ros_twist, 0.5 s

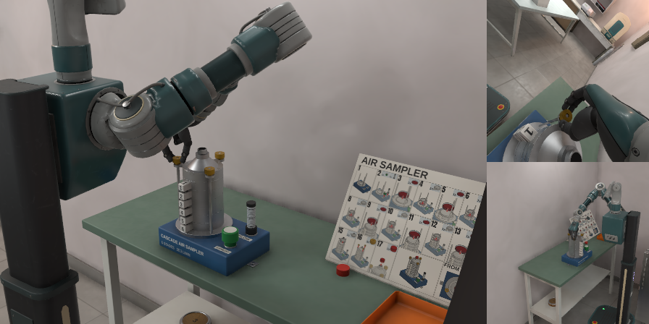R 387 24 259, 0 0 -100, -10 99 0, 20, tips 15 30 123, 24 64 124, 6 66 125, -10 43 56, -22 42 51. Base. Camera -692 -896 772, 78 51 -35, 55 -84 -1

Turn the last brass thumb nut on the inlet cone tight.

twist: {linear: {x: 0.003, y: -0.001, z: -0.002}, angular: {x: 0.00, y: -0.01, z: 0.74}}
gripper: {position: 0.032}
thumb: {thumb_x: -0.001, thumb_y: -0.033, thumb_z: 0.005}
index: {index_x: 0.002, index_y: 0.022, index_z: 0.002}
middle: {middle_x: 0.000, middle_y: 0.024, middle_z: 0.003}
ring: {ring_x: 0.000, ring_y: -0.003, ring_z: 0.002}
little: {little_x: -0.001, little_y: -0.002, little_z: 0.002}
cmd_vel: {linear: {x: 0.000, y: 0.000}, angular: {z: 0.000}}
